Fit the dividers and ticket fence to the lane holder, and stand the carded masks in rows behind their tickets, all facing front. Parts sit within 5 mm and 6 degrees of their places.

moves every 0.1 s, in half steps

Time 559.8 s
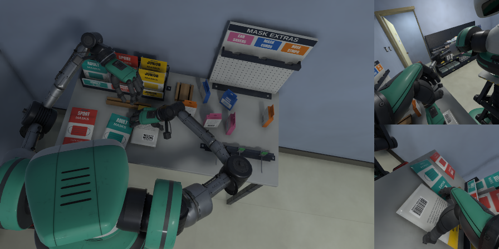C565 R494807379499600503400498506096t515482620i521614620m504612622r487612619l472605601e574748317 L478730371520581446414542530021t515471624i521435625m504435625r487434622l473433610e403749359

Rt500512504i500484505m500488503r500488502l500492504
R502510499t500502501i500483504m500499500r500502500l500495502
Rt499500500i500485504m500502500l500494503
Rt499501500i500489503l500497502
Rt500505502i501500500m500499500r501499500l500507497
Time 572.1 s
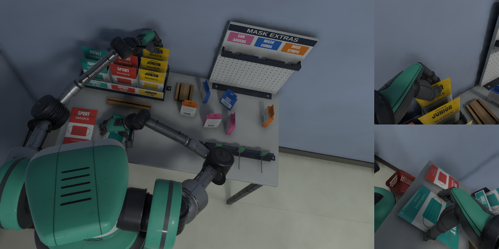C565 R462808367498600495402499520096t515485622i521607624m504607624r488604621l472600605e561756327 L502758446552585508480521404000t516461623i522447626m504450625r487453622l472451609e414742361

R504512500498500496500t500504501i500498500m500501500r500498501l500501500 L500518500
R504514500t500514504i500495502m500500501r500497501
R504516498t500522505i500489504m500497501r500497501
R504518498t500525505i500487504m500495502r500496501
R502520499 Lt499483494
Rt500523504r500496501
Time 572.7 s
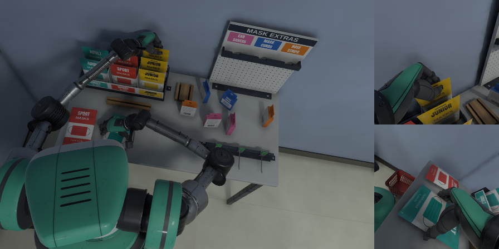C565 R462808367498600496402499520096t515486622i521607624m504607624r488605621l472602603e561756326 L502759446552585508480522404000t516461623i522447626m504450625r487453622l472451609e414743361

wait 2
R504516498t500522504i500488503 Lt499491497i499507497m500502499r500502499
R504512498t500520504i500489503m500496501 L500508504t500500499i500501500m500501500r500501500
R502508499t500519504 Lt500501500i500499500m500499500r500499500l500499500
R502502499t500518504 L501506502t500501500i500499500m500498500r500498500l500498500
R502482499i500490503r500497501 L500500500t500501500i500498500m500497500r500497500l500497500
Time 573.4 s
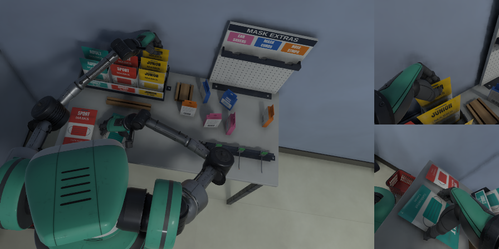C565 R462808367499600495402500520096t515487622i521608623m504608624r488606621l472602603e561756327 L502760446552585508480521404001t516463624i522446626m504449625r487451622l473450609e414743361

R500458500501500497500t500517503e503476510 L500492500t500502500i500497500m500497500r500497500l500496500
R496438505510498497500m500497501e503468514 L500476500t499509500i500490500m500489500r500489500l500490500
R491436509518498495500 L501460497t499509500i499491499m500489500r500486500l500486500
R488450515526498493500 L501446497t500505500r501490500l500489500e501470506
R485464519531498491500 L499436498r500494500l500493500e499464507
